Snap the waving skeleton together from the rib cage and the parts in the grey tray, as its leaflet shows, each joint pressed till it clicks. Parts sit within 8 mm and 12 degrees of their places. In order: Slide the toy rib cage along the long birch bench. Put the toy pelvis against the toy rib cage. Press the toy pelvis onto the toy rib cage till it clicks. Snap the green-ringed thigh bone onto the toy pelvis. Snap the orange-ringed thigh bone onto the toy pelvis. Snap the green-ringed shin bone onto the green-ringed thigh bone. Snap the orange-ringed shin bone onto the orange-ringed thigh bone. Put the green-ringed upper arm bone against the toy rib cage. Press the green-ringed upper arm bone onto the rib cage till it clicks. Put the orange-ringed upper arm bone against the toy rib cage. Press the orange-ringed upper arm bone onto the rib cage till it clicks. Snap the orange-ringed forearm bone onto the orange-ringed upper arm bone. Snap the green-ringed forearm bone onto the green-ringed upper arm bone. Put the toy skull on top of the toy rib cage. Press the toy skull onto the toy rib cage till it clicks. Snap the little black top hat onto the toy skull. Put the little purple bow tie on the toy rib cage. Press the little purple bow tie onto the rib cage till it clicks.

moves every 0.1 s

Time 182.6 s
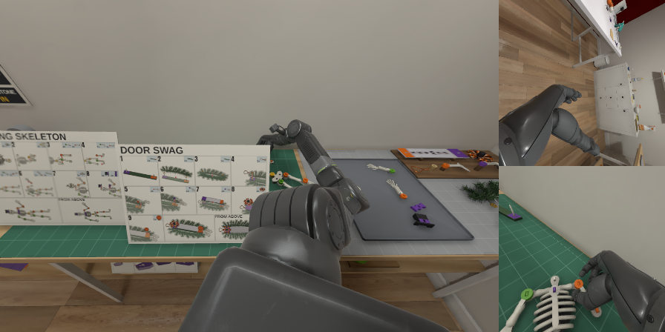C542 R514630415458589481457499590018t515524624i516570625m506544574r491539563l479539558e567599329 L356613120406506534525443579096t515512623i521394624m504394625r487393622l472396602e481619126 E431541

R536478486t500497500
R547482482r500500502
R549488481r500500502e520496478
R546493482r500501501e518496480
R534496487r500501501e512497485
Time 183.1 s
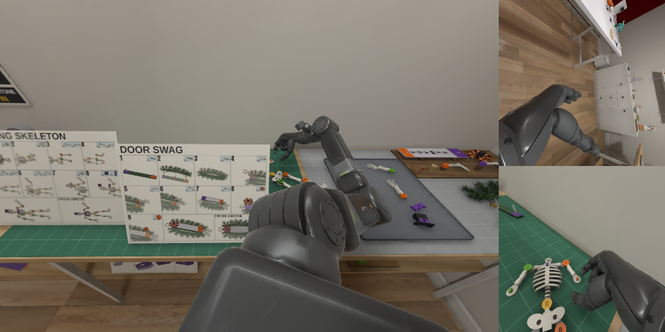C542 R536622407458589481457498590023t515521624i515573625m506544574r490540565l478539559e576597321 L356613120406506534525443579096t515512623i521394624m504394625r487393622l472396602e481619127 E431541

R517498493e506498492
hold
hold
hold
hold
hold
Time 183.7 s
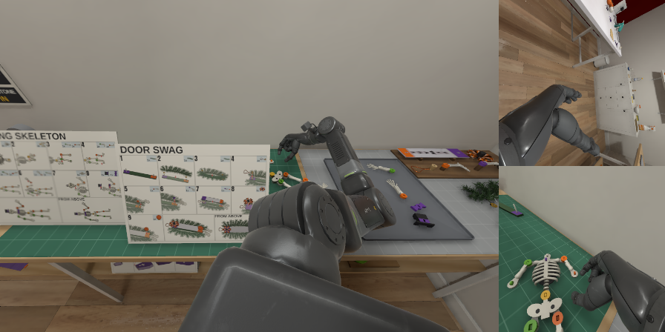C542 R539622406458589481457499590023t515521624i515573625m506544574r490540566l478539559e577597319 L356613120406506534525443579096t515512623i521394624m504394625r487393622l472396602e481619127 E431541

R498493501500504500500t500498500i499502500
R497488501500508500500
R496486502500513500500
R496489502500516501500
R495493502500519501500
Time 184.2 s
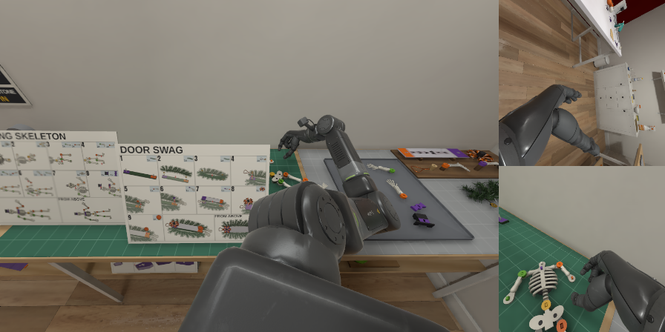C542 R538618407454588488473499596025t515519624i515575625m506544574r490540566l478539559e578597317 L356613120406506534525443579096t515512623i521394624m504394625r487393622l472396602e481619127 E431541

R495496502500519501500
R494498502500519500500
R495499502499519500500
R495500502499520501500
R495500502500520501500
